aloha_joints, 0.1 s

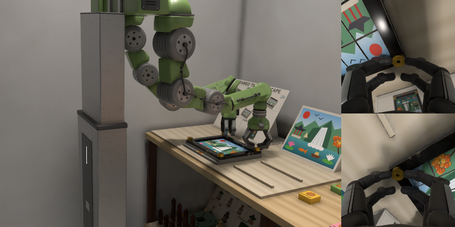R joints -10 4 56 37 139 121 -1, 559 -112 45, 0 0 -100, -87 50 0, 21, tips 19 -19 131, 18 18 131, -18 12 129, -18 -13 129. L joints -10 23 11 75 127 138 22, 566 117 45, 0 0 -100, 42 91 0, 21, tips 19 19 131, 18 -18 131, -18 -13 129, -18 13 129. Torso joints 706. Base. Camera -560 -1414 581, 45 86 -22, 89 -46 3
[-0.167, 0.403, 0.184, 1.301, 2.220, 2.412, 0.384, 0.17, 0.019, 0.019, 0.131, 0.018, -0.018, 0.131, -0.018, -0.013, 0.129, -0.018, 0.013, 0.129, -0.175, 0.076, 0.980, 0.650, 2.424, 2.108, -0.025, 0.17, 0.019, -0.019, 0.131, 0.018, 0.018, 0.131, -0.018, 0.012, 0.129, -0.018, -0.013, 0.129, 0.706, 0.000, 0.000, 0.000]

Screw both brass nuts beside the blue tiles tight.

[-0.182, 0.370, 0.219, 1.302, 2.214, 2.420, -0.094, 0.05, 0.019, 0.014, 0.129, 0.018, -0.011, 0.128, -0.018, -0.011, 0.128, -0.018, 0.011, 0.128, -0.158, 0.116, 0.900, 0.706, 2.412, 2.130, 0.461, 0.04, 0.019, -0.015, 0.129, 0.018, 0.013, 0.129, -0.018, 0.011, 0.129, -0.018, -0.012, 0.129, 0.707, 0.000, 0.000, 0.000]
